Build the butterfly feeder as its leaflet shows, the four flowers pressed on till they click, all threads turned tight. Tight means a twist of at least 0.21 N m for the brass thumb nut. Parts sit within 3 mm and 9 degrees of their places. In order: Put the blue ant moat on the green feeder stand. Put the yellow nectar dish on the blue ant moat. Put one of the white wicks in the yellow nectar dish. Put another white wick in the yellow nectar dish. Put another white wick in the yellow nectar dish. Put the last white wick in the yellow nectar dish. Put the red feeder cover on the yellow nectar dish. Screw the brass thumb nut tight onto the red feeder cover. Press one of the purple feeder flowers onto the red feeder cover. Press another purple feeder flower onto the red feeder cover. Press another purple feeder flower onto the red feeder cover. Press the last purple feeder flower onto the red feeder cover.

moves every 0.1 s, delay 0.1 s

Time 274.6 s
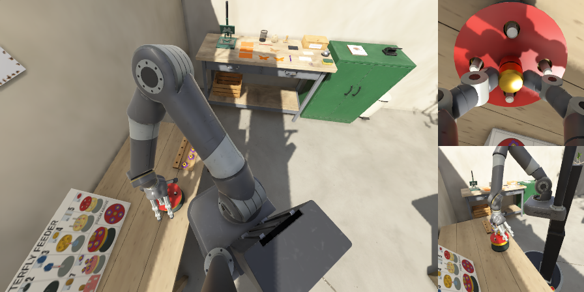C557 R428699301500600500514500401022t500476675i530619661m500521677r470614666e471544325

R500499500500553500500i500492506r500498501
R500499500500553500500t500515495i500492505m500478492r500499501
R500499500500553500500i500492505
R500499500500553500500t500514495i500492505r500502499
R500499500500553500500i500492505m500479492
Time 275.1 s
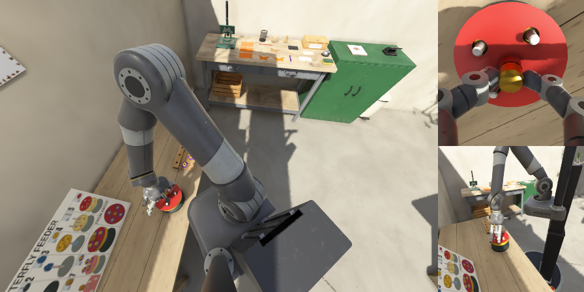C557 R428699301500600500422500438022t500476675i530607669m500521677r470606671e468540315

R500499500500552500500t500513496i500492504m500481493
R500499500500552500500i500494503m500482493
R500500500500553500500t500512496i500495502m500482494
R500500500500553500500i500496502m500483494
R500499500500552500500t500511496m500484494
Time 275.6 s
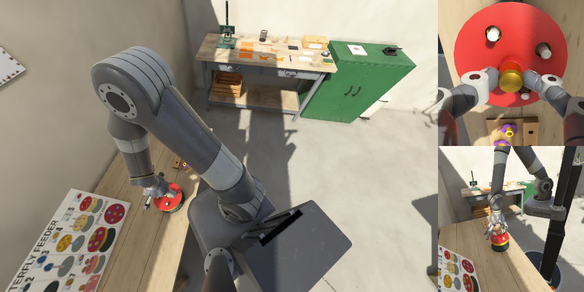C557 R427699301500600500407500536022t500476675i530597675m500521677r470608670e465538305

R500500500500552500500
R500500500500553500500m500485495
R500499500500553500500
R500500500500552500500t500510496
R500500500500552500500m500486495
